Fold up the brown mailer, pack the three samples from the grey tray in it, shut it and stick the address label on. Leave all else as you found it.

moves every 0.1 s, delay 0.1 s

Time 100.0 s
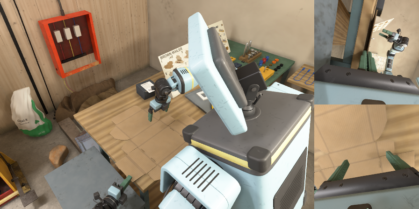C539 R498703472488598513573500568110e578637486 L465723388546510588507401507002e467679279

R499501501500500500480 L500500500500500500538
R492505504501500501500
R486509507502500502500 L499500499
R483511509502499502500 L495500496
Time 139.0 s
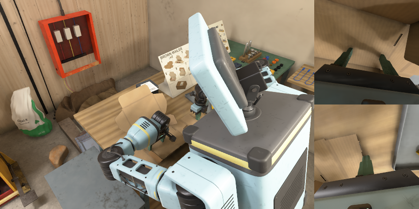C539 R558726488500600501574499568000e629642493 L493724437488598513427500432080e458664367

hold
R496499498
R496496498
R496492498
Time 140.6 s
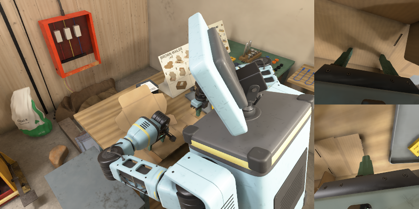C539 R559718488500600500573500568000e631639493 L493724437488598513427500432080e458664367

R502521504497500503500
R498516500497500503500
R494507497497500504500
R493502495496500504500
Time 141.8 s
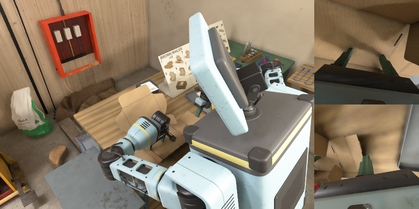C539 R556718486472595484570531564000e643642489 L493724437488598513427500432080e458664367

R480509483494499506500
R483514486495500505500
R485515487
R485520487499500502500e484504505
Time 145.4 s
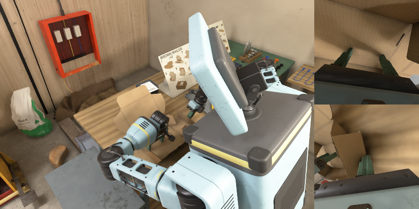C539 R540712472460590486567540563000e635641492 L492724438488598513427500432080e457664366

R481487483504501501500
R480491482503501501500
R480496481503501501500e474497504
R483500484503501501500
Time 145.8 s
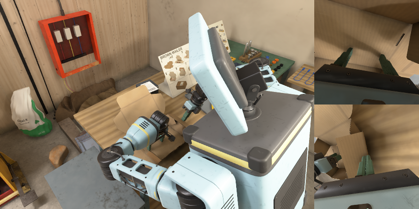C539 R532706465457590492567537564000e628639494 L492724438488598513427500432080e457663367

R495503495
R509505508498499499500
R518508517495499498500
R522512521494498497500
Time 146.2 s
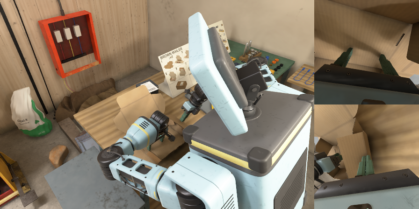C539 R532706465457590493567538564000e625639494 L492724438488598513427500432080e458663367

R522517521495498497500
R519520519495498498500
R512515512
R504507505
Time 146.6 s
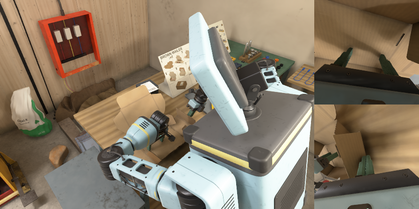C539 R541712473460590484567541563000e636640492 L492724438488598513427500432080e458663366

hold
hold
L502489494499485496500
L503468489499471493500
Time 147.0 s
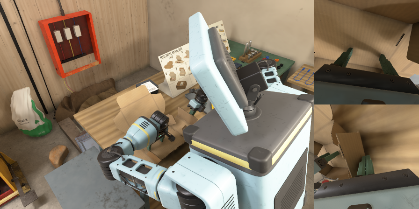C539 R541712474460590484566541563000e637641491 L493724437488599512429500430080e458663367

L499458490500466494500
L497464490499466495500
L493471492498466495500
L490474493498466495500
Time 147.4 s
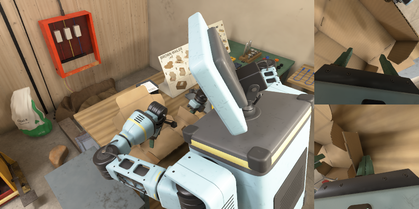C539 R541712474460590484566541563000e637641492 L492708433493599507472505404080e455660365

L490477493499466495500
L489480493499466496500e492486493
L485488492498465497500e491487490
L481496491498465497500
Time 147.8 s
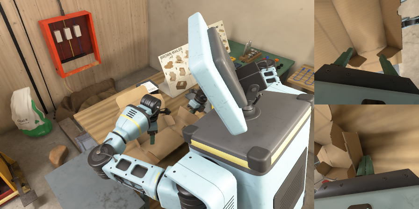C539 R541713474460590484567541563000e637641492 L487698430497600503524504403080e452656362

L478503489499466497500
L478506489499469498500
L486505493499480499500
hold
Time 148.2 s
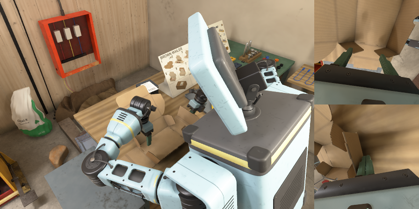C539 R541713474460590484567541563000e637641492 L478699425500600500567500426080e449656355

hold
hold
hold
L499503497497501498521
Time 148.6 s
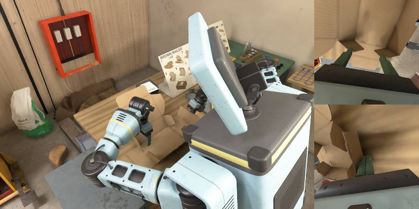C539 R541713474460590484567541563000e637641492 L478699425500600500569500427080e449656355

L498506494495501495500
L498511495496500496500
L500514497
L504511496
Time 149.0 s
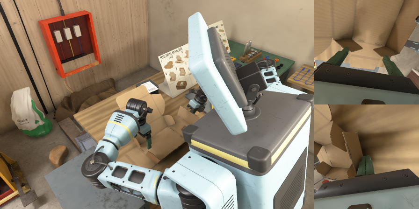C539 R541713474460590484567541563000e637641492 L477702423505600495568493427101e449657354

L507509493
L508509491
L507510491499501499500
L505513494501501501500
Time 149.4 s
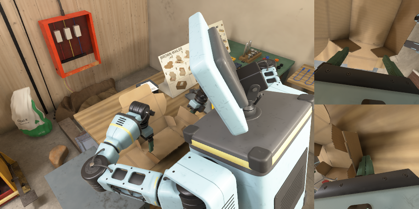C539 R541713474460590484567541563000e637641492 L480703421504600497568495427101e449659352

L502516498503500503500
L501515499
L500513500499500499500
hold
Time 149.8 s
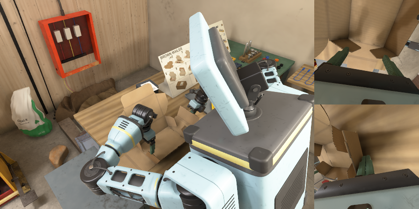C539 R541713473460590484567541563000e637641492 L481705420499600501568502427100e448660350

hold
L500516499498500498466
L501519499
hold
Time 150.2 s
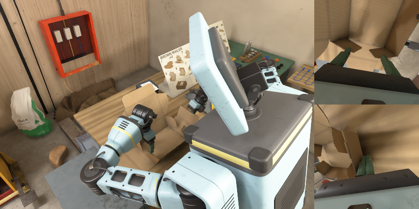C539 R541713473460590484567541563000e636641492 L481706420499600501568501427081e448660350

L500514500
hold
hold
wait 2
L502517502501500501471
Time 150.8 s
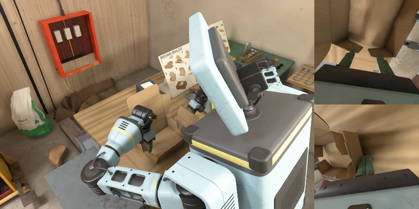C539 R541713473460590484567541563000e637641492 L481706420500600501568500427065e449660350

L504520504502500502500
L504520503
hold
hold
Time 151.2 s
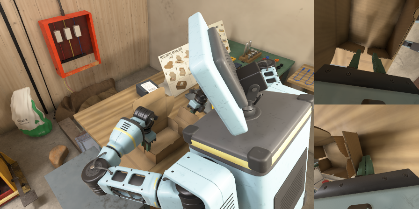C539 R541713474460590484567541563000e636641492 L481709421498600502568504427034e449661351

hold
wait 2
R493497495501501500540
R486493489502501500500e486495504
R485491487503501501500e485494504
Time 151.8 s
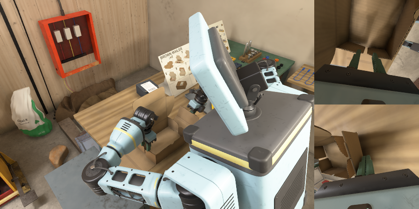C539 R540712473460590485567540563006e636641492 L481709421497600503568504427034e449662351

R486491488503501501500
R489492490502502502500
R489490491503502505500 L501512500500500500500
R487492490503502505500
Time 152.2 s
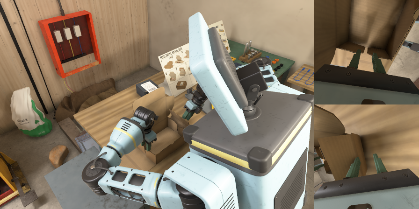C539 R535708467457590490567539563040e630639493 L482709421498600503568504427034e449662351

R485495488502502504500
R484500487502502504500 L501513499
R485505487503502504500
R485511489506502502500
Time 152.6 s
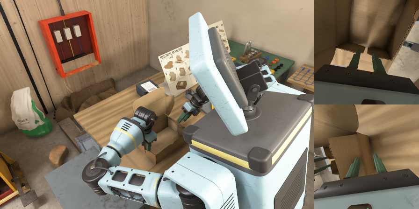C539 R529705462451587495567541562039e626640494 L482709421497600503568505427034e449662351

R486513491507502500500
R490511494504502500500
hold
R500504501500500499500
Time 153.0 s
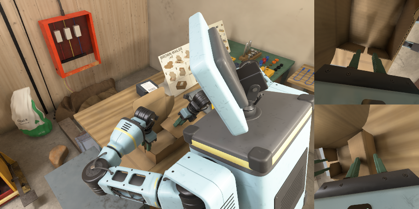C539 R524709458449586504568538563040e617644494 L482709421497600504568505427034e449662351

hold
R500504501501500498500
R499510502506500495500
R497517502511501492500e471500500
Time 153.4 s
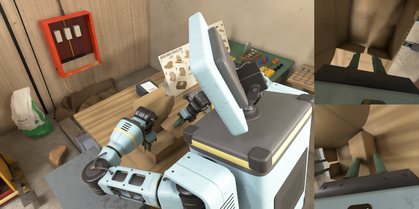C539 R524709458449586505568537563040e616644494 L482709421497600503568505427034e449662351

R497519503513501490500
R497516503514501490500
R498517503514501490500
R499518503513501490500
